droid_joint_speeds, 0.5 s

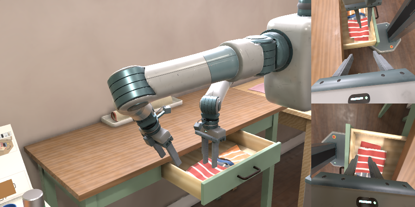R joints 68 -8 -111 102 64 -78 27, 336 158 848, 0 0 -100, 100 -2 0, 39. L joints 88 83 -125 125 94 -43 -61, 365 354 932, 0 -47 -88, -100 1 -1, 80. Torso joints 845. Base. Camera -589 1182 1622, 73 -59 -34, -64 -77 -4

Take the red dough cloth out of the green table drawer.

[-0.01, -0.01, 0.00, -0.01, 0.00, 0.00, 0.00, 0.69, 0.00, 0.00, 0.00, 0.00, 0.00, 0.00, 0.00, 0.38, 0.000, 0.000, 0.000, 0.000]
